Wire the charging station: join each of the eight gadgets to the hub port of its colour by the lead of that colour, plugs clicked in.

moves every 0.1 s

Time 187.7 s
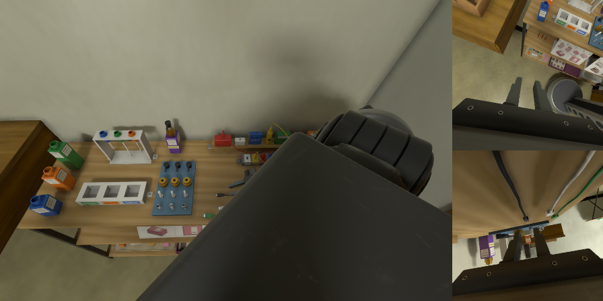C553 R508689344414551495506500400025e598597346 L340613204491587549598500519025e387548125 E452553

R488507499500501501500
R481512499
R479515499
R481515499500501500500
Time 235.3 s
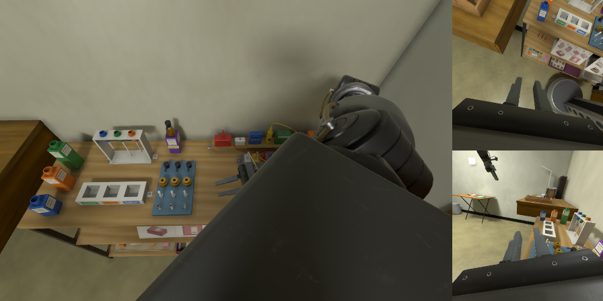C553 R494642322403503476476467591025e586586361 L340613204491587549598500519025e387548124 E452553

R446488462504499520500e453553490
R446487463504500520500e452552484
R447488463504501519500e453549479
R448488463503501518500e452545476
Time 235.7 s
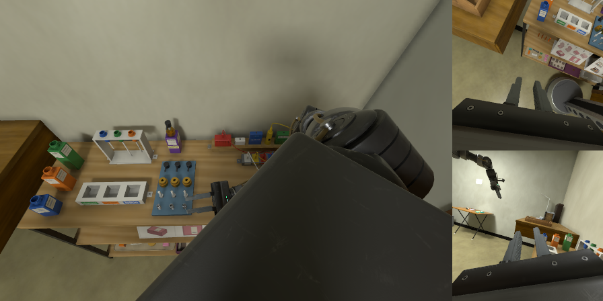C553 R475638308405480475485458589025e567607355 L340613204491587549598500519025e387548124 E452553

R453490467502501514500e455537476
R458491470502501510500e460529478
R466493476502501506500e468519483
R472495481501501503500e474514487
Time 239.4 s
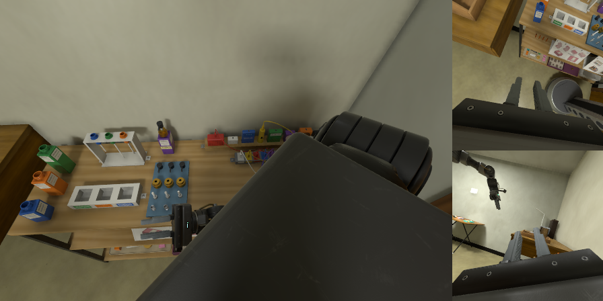C553 R449633290411462475496452588025e572635309 L340614204491587549598499519025e389548123 E452553

L503498501 B473501445
R503499500 B469502435
L501499500 B465502429
R501500500 B463503424
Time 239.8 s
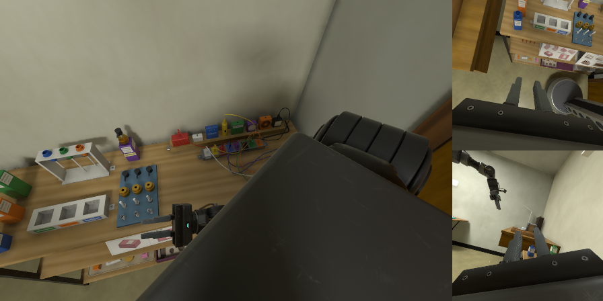C553 R449633290411462475496452588025e569635310 L340613205491587549598500518025e388548123 E452553

L500500500 B462503423
B463503423
B464503428
B466502432
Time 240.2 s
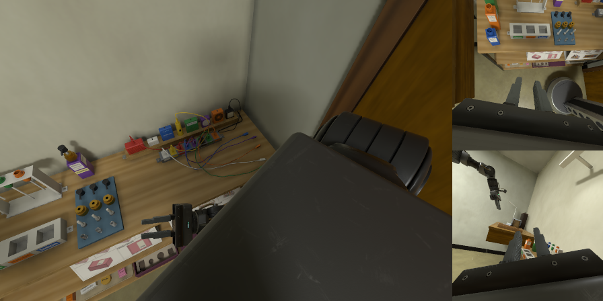C553 R449633290411462475496452588025e569635310 L340613205491587549598500519025e388548123 E452553

B470502442
B476501451
L498501499 B481501461
L498501499 B488501475
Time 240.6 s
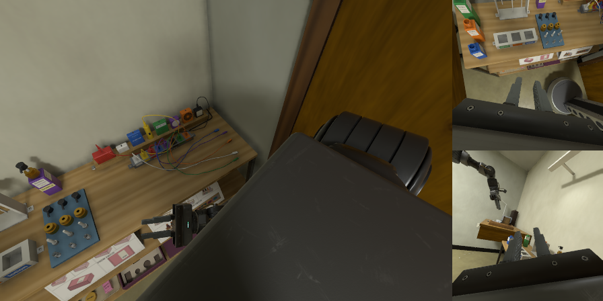C553 R448633290411462475496452588025e571635309 L340613205491587549598500519025e387548124 E452553

R498500500 B494501488
R498500500 L500500499 B500501494
B502501489
B503500480
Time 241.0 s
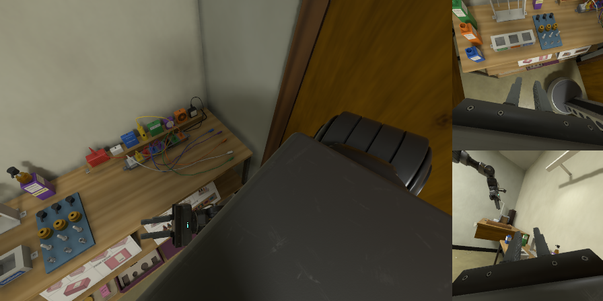C553 R448633290411462475496452588025e572635308 L340613204491587549598500519025e389548124 E452553

L500500502 B504500470
B506500462
L500500502 B507500455
L499500502 B508500447
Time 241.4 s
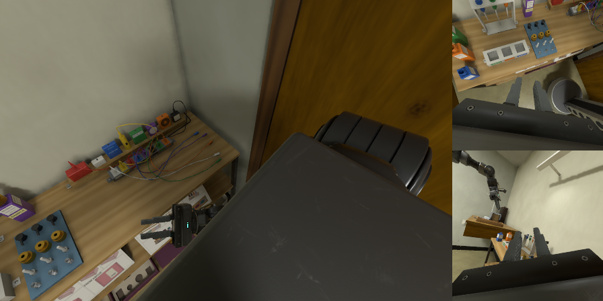C553 R448633290411462475496452588025e571635308 L340613204491587549598500519025e389548122 E452553

B509500441
R501500501 B510500435
B511500430
L501500502 B512500424
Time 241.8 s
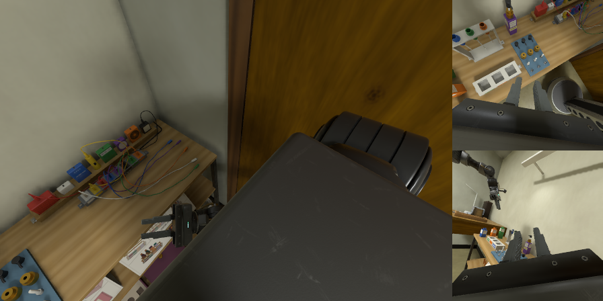C553 R449633290411462475496452588025e571635309 L340613205491587549598500519025e390548121 E452553

B512500419
B513499415
B513499413
B513499413
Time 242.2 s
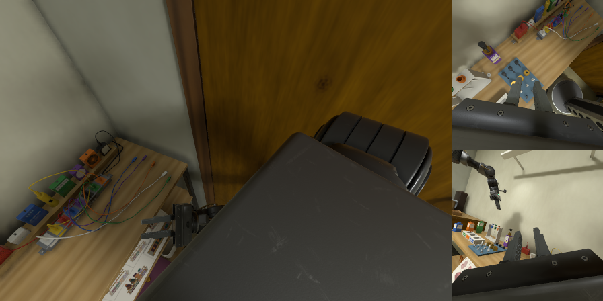C553 R449633290411462475496452588025e571635309 L340614205491587549598500519025e391548121 E452553

B513499412
B514499412
B514499413
B513499416
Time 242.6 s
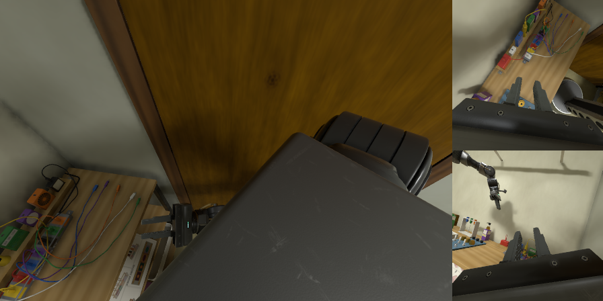C553 R449633290411462475496452588025e571635309 L340614205491587549598500519025e391548121 E452553

B512499419
B512499423
B511499428
B510500435
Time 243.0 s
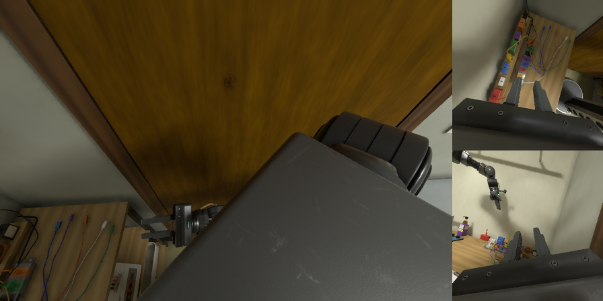C553 R449633290411462475496452588025e572635308 L340614205491587549598500519025e390548122 E452553

L500499499 B509500441
B509500447
R500500499 B507500454
B506500463
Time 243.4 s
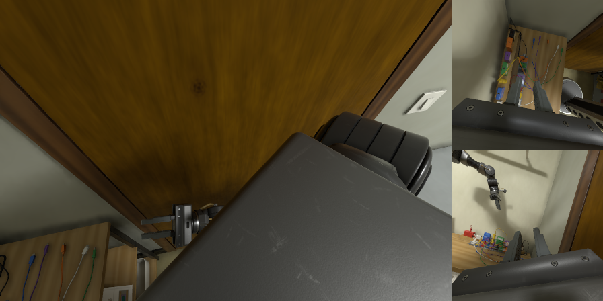C553 R449633290411462475496452588025e572635308 L340613205491587549598500519025e389548123 E452553

L501500499 B504500472
B503500481
R500499499 L501500498 B502500489
L501499497
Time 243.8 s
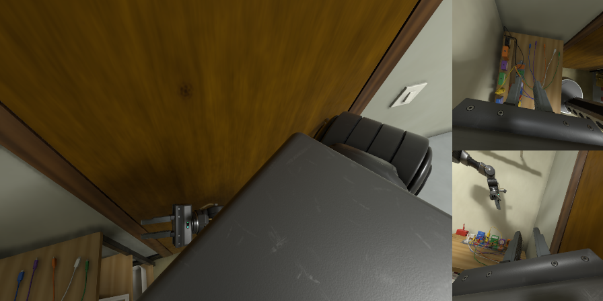C553 R448633290411462475496452588025e573635307 L340613204491587549598500519025e387548124 E452553

L500500498
hold
hold
R500500500
hold
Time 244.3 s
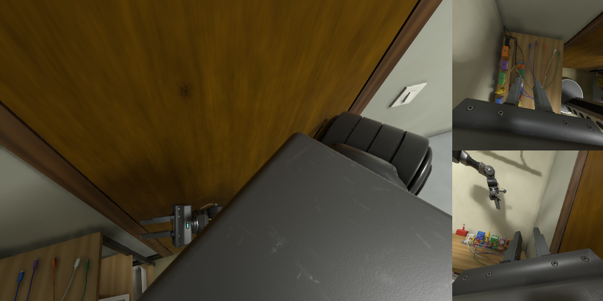C553 R448633290411462475496452588025e573635307 L340613204491587549598500519025e387548125 E452553

hold
R500501500 L500501500
R500507500e500507500 L500507500e500507500
R500515500e500515500 L500515500e500515500
R500523500e500522500 L500523500e500522500
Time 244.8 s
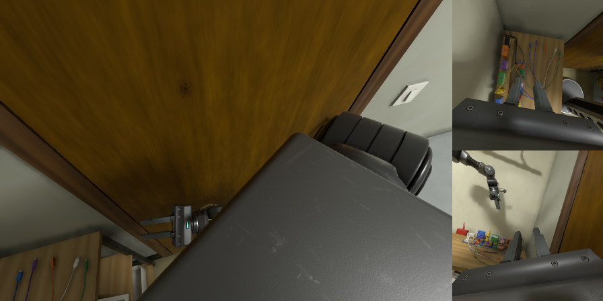C553 R448634290411462475496452588025e573635307 L340614204491587549598500519025e387548125 E452553

R500527500e499523500 L500528500e500524500
R500527500e499523500 L500528500e500524500
R500524500e500523500 L500524500e500523500
R500522501e500522500 L500520500e500522500
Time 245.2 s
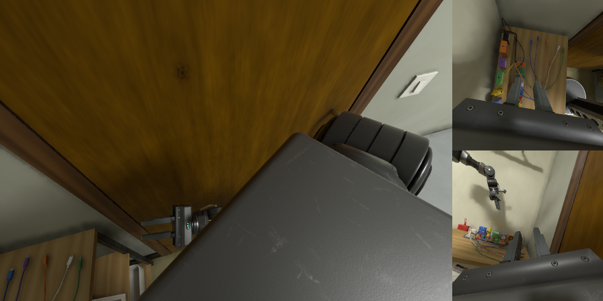C553 R448635290411462475496452588025e573635307 L340616204491587549598500519025e387548125 E452553

R501522501e500522500 L501521500e500522500
R501521500e501522500 L501521500e500522500
R500520500e501522500 L500520500e500522500
R500515500e501521500 L500514500e500520500
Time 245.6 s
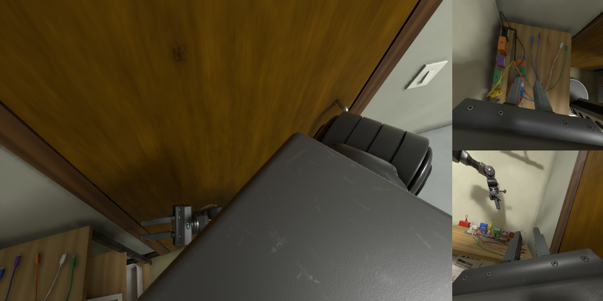C553 R448634290411462475496452588025e573635307 L340615204491587549598500519025e387548125 E452553

Re501513500 L500508500
hold
hold
L501500500
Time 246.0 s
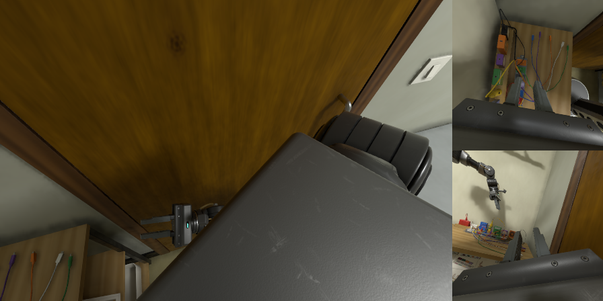C553 R448633290411462475496452588025e573635307 L340613204491587549598500519025e387548125 E452553

hold
hold
E506499
E524498
E552496
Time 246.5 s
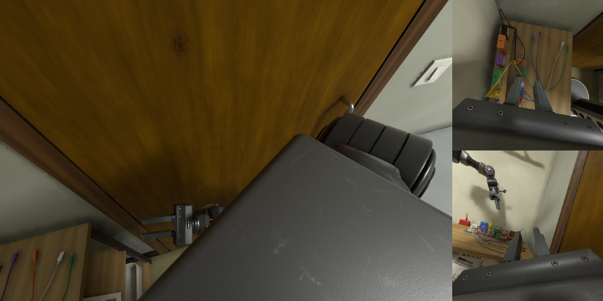C553 R450633291410462478498452588025e575635305 L339613208492587549599500516025e385548128 E454553

E583494
E613491
E638489
E657488
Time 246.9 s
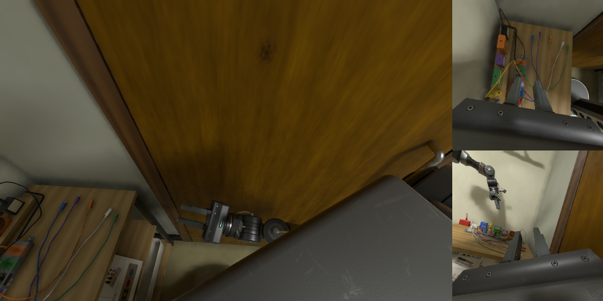C551 R477633308409462515533452581025e598636271 L343614276513587548597500475025e352548183 E477551

E666487
E666487
E656488
E640490
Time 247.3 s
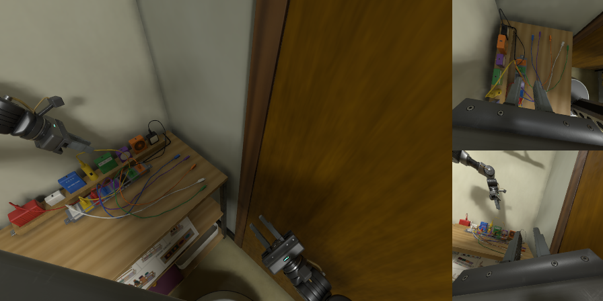C548 R531634307440462570578452541025e600637202 L407615368541587529559500419025e356549291 E517548

E615491
E584494
E550496
hold
